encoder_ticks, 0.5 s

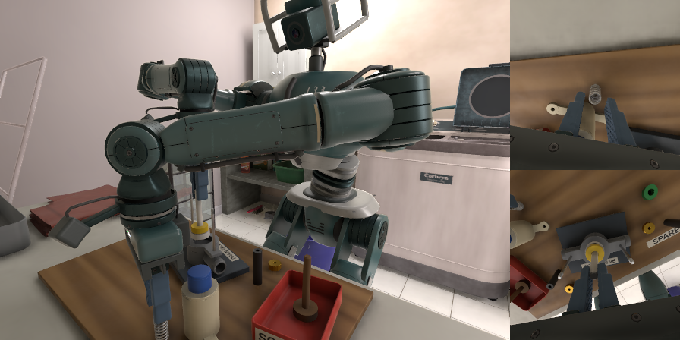R joints 105 14 -96 94 -76 86 -89, 425 7 963, 0 0 -100, -21 -98 -1, 9. L joints 92 19 -101 64 -84 82 -149, 576 122 870, -1 0 -100, -22 -97 0, 28. Torso joints 336. Base. Camera 714 437 1125, -70 -68 -23, -70 72 0
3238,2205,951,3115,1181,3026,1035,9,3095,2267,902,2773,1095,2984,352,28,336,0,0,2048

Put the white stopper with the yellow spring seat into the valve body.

3219,2202,919,3114,1163,2992,1032,0,3061,2256,893,2751,1081,2955,343,28,335,0,0,2048
